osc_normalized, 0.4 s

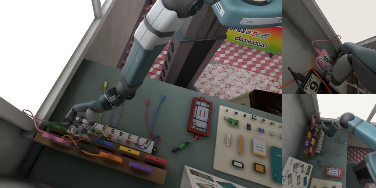R 374 -658 979, 85 -48 -22, -50 -87 -3, 2, tips 17 34 106, 18 56 109, 7 46 62. Base. Camera 558 -503 1599, -43 15 -89, 18 98 7

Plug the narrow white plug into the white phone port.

[0.007, 0.009, -0.021, 0.001, -0.004, 0.006, 1.00, 0.000, 0.000, 0.000, 0.000, 0.000, 0.000, 0.000, 0.000, 0.000, 0.000, 0.000, 0.000]
